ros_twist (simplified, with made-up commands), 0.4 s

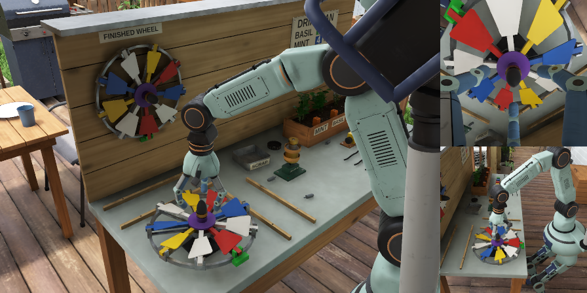R 443 89 994, 2 1 -100, 100 -2 2, 80, tips 0 -48 146, 41 24 146, -42 24 146. Base. Camera -53 729 1607, 49 -72 -49, -82 -57 0

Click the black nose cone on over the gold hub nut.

twist: {linear: {x: -0.046, y: -0.007, z: 0.173}, angular: {x: 0.00, y: 0.00, z: 0.00}}
gripper: {position: 0.080}
thumb: {thumb_x: 0.000, thumb_y: 0.000, thumb_z: 0.000}
index: {index_x: 0.000, index_y: 0.000, index_z: 0.000}
middle: {middle_x: 0.000, middle_y: 0.000, middle_z: 0.000}
cmd_vel: {linear: {x: 0.000, y: 0.000}, angular: {z: 0.000}}
